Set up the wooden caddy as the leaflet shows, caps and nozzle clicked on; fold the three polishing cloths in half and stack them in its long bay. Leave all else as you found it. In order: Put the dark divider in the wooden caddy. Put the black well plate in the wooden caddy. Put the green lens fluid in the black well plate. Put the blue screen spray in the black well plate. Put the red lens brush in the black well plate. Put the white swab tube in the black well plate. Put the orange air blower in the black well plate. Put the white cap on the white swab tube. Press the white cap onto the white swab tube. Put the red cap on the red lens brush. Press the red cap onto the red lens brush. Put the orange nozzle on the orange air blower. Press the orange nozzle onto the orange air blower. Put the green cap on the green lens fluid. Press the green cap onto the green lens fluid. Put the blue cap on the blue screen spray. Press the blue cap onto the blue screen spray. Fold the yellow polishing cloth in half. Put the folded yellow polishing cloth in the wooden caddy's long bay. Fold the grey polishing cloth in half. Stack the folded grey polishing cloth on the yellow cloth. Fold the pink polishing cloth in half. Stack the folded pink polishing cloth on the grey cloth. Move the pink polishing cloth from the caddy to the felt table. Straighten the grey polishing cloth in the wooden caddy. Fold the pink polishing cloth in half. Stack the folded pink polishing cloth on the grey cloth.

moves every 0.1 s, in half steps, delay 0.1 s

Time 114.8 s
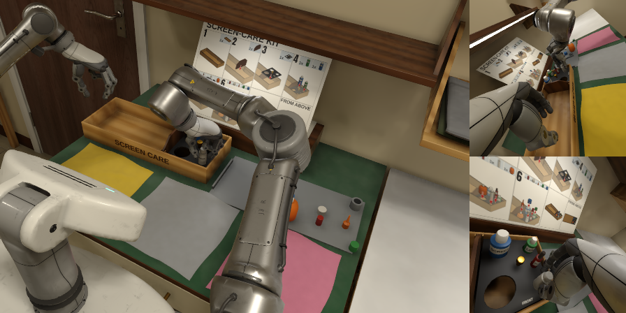C541 R495679461498600503593501538023t515529634i527568636m506567635r488547560e535611391 L415652487500600499401500487035t514475634i525424635m507424635r489457571e346641424

Rt499495500i499508499r501497507
Rt500499500r501497507
Rt500502500r500499506
hold
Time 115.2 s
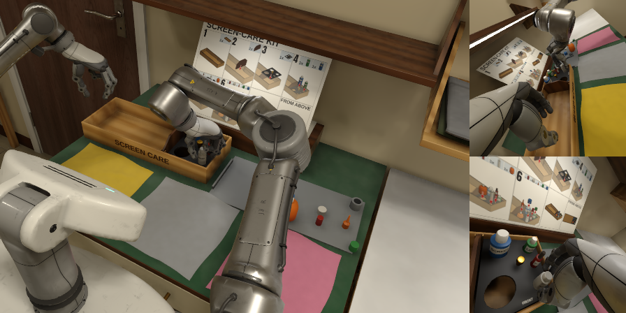C541 R495679461498600503592501538035t514525634i526576635m506575636r489544568e535611391 L415652487500600499401500487035t514475634i525424635m507424635r489457571e346641424

Rm501500500r500500503
Ri500499500
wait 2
R501484497
R501468497
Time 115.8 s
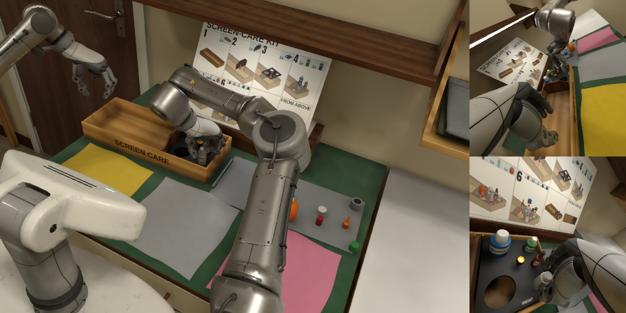C541 R495679461498600503592501538033t514526634i526575635m507575636r489544571e535611391 L415652487500600499401500487035t514475634i525424635m507424635r489457571e345641424

R501452497
R502446495
R511446491500498500500
R522454486500496500500
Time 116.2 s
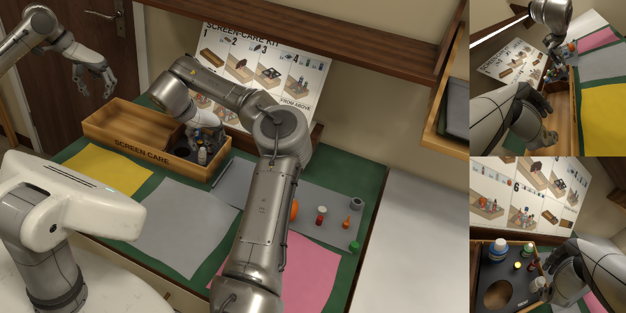C541 R495670461498600504593501538033t514526634i526575635m507575636r489544571e535607390 L415652487500600499401500487035t514475634i525424635m507424635r489457571e345641424

R535472475500490500500
R547484468500486500500t500502500m500498500
R555494462499484498500
R559498460497484499500t500506499i500498500m500497499r500500499
